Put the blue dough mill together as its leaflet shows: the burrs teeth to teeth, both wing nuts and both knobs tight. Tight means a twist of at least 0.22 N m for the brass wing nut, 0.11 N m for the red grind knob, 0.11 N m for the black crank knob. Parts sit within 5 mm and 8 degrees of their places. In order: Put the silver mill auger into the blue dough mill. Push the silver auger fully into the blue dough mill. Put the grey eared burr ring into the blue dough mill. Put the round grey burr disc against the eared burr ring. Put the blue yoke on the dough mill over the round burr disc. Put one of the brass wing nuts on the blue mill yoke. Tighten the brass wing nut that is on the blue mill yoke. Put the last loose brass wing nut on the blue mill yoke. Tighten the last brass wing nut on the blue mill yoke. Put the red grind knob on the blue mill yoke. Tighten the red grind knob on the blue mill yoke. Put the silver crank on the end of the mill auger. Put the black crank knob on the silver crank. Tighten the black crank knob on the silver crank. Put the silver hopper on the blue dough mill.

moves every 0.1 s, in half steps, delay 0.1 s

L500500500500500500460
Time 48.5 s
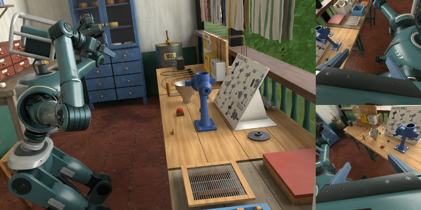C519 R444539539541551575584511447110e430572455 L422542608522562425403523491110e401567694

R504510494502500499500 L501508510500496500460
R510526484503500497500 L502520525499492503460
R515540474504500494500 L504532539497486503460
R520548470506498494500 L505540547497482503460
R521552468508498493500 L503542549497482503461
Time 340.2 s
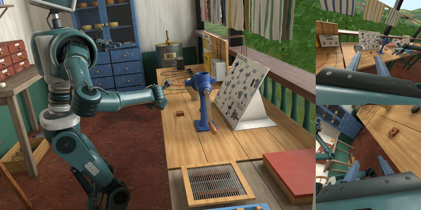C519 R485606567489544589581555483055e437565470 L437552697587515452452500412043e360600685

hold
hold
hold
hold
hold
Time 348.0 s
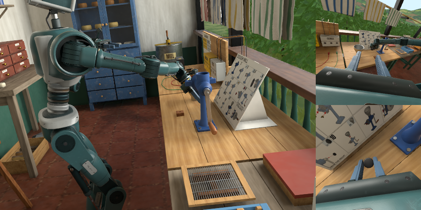C519 R548624606552581472453501412028e487561556 L436552698587515452452500412043e359600685

R466446559524492515500
R463436567527492519500
R459432570530492520500
R459430570530490520500
R458430572530490520500
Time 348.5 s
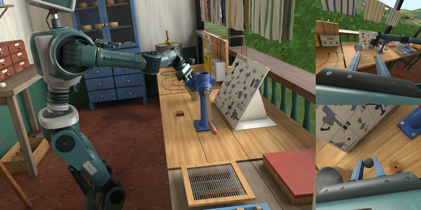C519 R540610621541591494457513411028e489556555 L436552698587515452452500412043e359600685

R458430572530490520500
R456428573530490520500
R456428573530490520500
R458428572530492520500
R458428572530492520500
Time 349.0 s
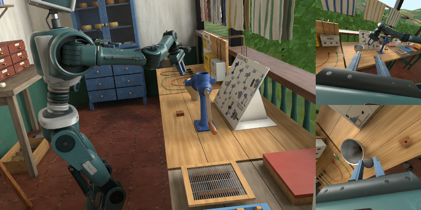C519 R528589642521595524461531413028e489550561 L436552698587515452452500412043e359600685

R458428570530490520500
R458424570531490519500
R458426570531490519500
R461428567530492520500
R463434562527492519500
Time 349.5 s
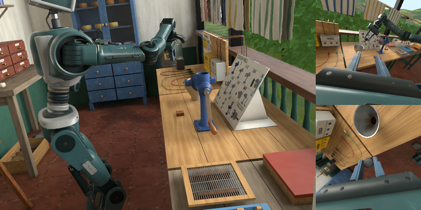C519 R517570661502587550461546421028e487545569 L436552698587515453452500412043e359600685

R470444550521494514500
R476460537516494510500
R488476521
hold
R502500499501500502500
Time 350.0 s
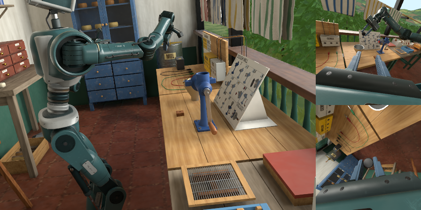C519 R511559671491578561459553426028e485543574 L436552698587515453452500412043e359600685

R501502497
R499502498500500500500
hold
hold
hold
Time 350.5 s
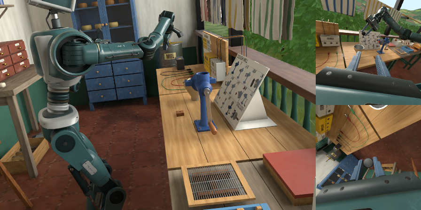C519 R510560670491578562459554426028e485543573 L436552698587515452452500412043e359600685

hold
R502500499
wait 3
B500499499
B501496497
B501491493
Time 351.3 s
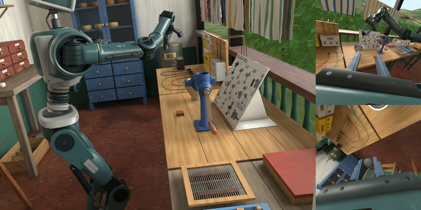C519 R511560670491578562459553426028e485543573 L436552698587515452452500412043e359600685

B501487489
B501483485
B501479482
B502475479
B502471476
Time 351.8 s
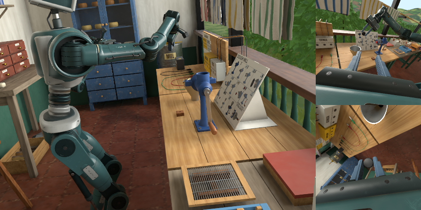C519 R519560656494578562455553428028e488543563 L446552687584515448448500415043e367600680

B502468473
B502466471
B502464469
B502462468
B502460467
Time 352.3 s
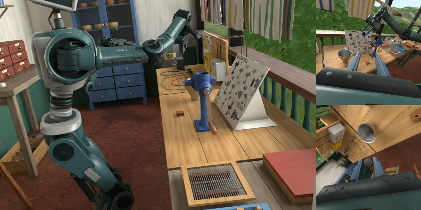C519 R535560623501578562448553434028e493543531 L466552662578515439438500421043e387600662

B502460466
B502460466
B502461467
B502462468
B502463469
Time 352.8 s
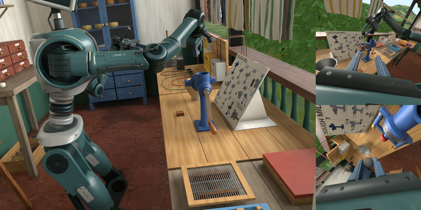C519 R546560589508578562441553440028e495543505 L482552635571515431430500429043e402600646

B501465470
B501467472
B502470475
B502474478
B502478480
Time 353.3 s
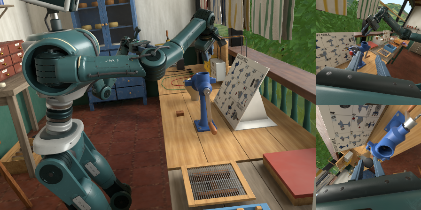C519 R553560556514578561435554446028e494543478 L493552609563515424423500436043e416600628

B501481483
B501485487
B501489492
B500494496
hold
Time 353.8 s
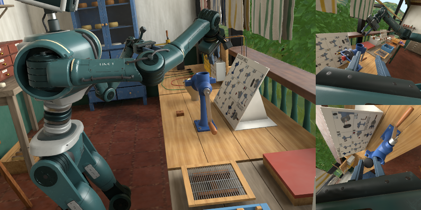C519 R555560541517578560432554449028e492543464 L498552597560515421420500440043e423600617

hold
hold
hold
hold
hold
hold
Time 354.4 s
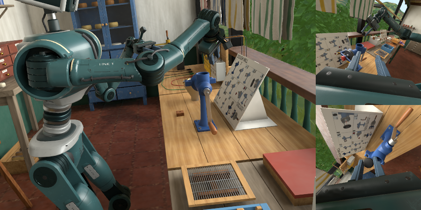C519 R555560541517578560432553449028e492543463 L498552597559515421420500440043e423600617

R501508491506498498500
R501516479513494494500
R505526465522490491500
R505530458528488489500
R506536454532488488500
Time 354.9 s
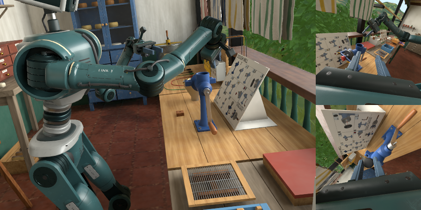C519 R556563536518570569437562453028e491549457 L498552596559515421420500440043e423600617

R506536452532486488500
R507536449534486487500
R507536449534486487500
R504538448531488486500
R502536453529490484500
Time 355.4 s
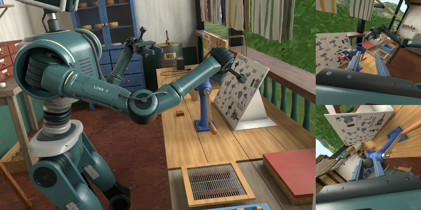C519 R557573523515545588450580467028e484567445 L498552596559515421420500440043e423600617

R497536463525496481500
R493536473521502481500
R487536485515512476500
R482534497510520474500
R478534503508524474500
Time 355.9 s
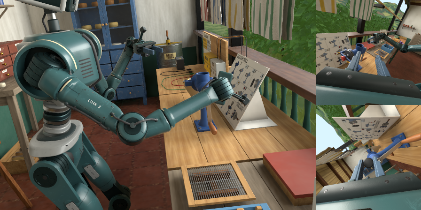C519 R555583516523525594466593484028e475581440 L498552596559515421420500440043e423600617

R478532503508524474500
R475532502508524472500
R475530502508526472500
R476528504508524474500e430556518
R475524508507522477500
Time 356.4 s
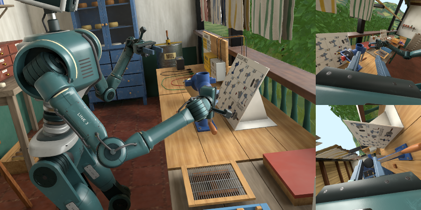C519 R549591516548510587488599495028e458596437 L498552596559515421420500440043e423600617

R473514513507518481500
R469504521505512488500
R467494527502506493500
R468488531
R473488526
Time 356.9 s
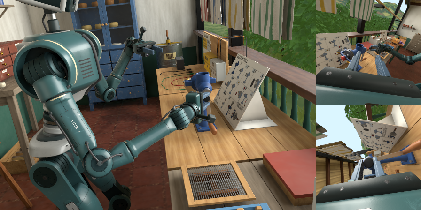C519 R541592521558500581500600500028e445605442 L498552596559515421420500440043e423601617

R479490519
R489494512
hold
R500500500
hold
hold
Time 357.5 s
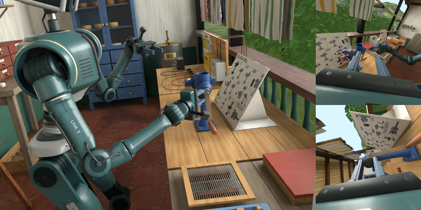C519 R538591525558500581500600500028e443606442 L498552597559515421420500440043e423601617

R500500500
hold
R499502503
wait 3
R507500502
R513500502
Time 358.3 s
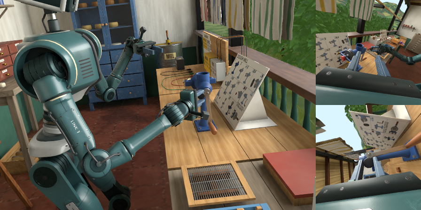C519 R538591525558500581500600500028e444606442 L498552596559515421420500440043e423601617

R520502504
R527504504
R527502504
R525502505498502501500
R518504505
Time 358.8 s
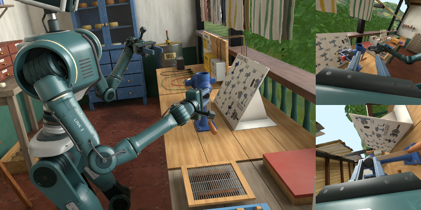C519 R543592526558500581500600500028e447605445 L498552597559515421420500440043e423601617

R513502506
R507502508
R503500510
R499500511
R499500511
